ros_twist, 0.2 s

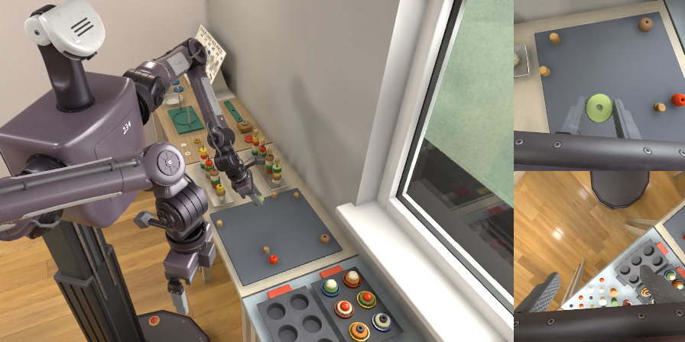R 389 -212 478, 0 0 -100, 0 100 0, 110. L 353 388 133, 47 17 -86, 36 -93 1, 37. Base. Camera 636 -639 1166, -21 73 -65, 96 27 0

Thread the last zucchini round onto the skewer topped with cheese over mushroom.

right_twist: {linear: {x: 0.000, y: 0.000, z: 0.000}, angular: {x: 0.00, y: 0.00, z: 0.00}}
right_gripper: {position: 0.110}
left_twist: {linear: {x: -0.216, y: 0.090, z: 0.058}, angular: {x: 0.03, y: 0.00, z: 0.39}}
left_gripper: {position: 0.032}
cmd_vel: {linear: {x: 0.000, y: 0.000}, angular: {z: 0.00}}
